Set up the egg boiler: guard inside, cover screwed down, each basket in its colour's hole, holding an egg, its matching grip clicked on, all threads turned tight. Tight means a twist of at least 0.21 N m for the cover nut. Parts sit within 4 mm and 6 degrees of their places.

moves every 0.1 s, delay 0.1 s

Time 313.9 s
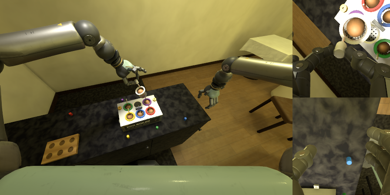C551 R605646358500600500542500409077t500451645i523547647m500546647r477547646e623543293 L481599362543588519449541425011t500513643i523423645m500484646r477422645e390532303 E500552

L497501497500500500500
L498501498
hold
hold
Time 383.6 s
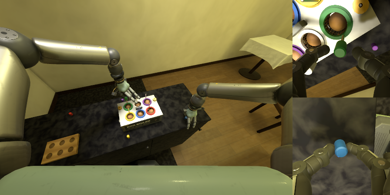C551 R576671339500600500521500402013t500483644i523578645m500514647r477578645e619556298 L462636359509599493409511539034t500526644i523398630m500474646r477401633e410532314 E500552

R477463500
R466465500 Li500498498
R458470502 Lr500497498
R453476502 Li500497497
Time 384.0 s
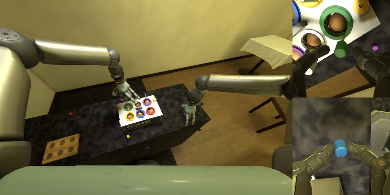C551 R564656340500600501521500402013t500483644i523578645m500514647r477578645e614549303 L462637359508599493409511539034t500526644i523400631m500474646r477403634e410532314 E500552

R452480501e469489523 Lr500496496
R451481501e465488523 Lr500496497
R452482501
R450481501e460483520
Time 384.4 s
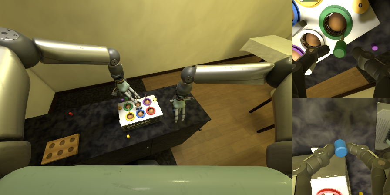C551 R543646340501600500521500402013t500483644i523578645m500514647r477578645e600544312 L462636359509599493409511539034t500526644i523399631m500474646r477399630e410532314 E500552

R452482501e459479517 L499496498i500498498
R451481502e458483515 L499486498t500497499i500499499m500506499r500501501
R452482501e458481511 L492479498t500500501i500498498m500500501r500499500
R452482501e454480509 L479478497t500498500m500503500
